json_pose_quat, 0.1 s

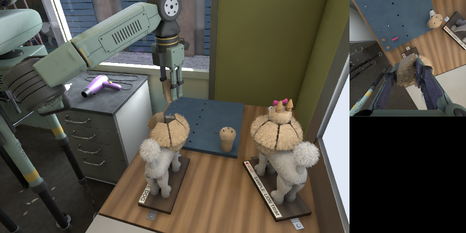R 672 -127 295, 0 0 -100, 67 -74 0, 34. Base. Camera 664 -747 631, 2 82 -57, 100 -7 -7
{"arm": {"position": [0.672, -0.127, 0.295], "rotation": [0.000, 0.933, 0.360, -0.001], "gripper": 0.034}, "base": [0.000, 0.000, 0.000]}

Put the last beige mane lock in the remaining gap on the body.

{"arm": {"position": [0.664, -0.136, 0.296], "rotation": [0.000, 0.973, 0.231, -0.001], "gripper": 0.030}}
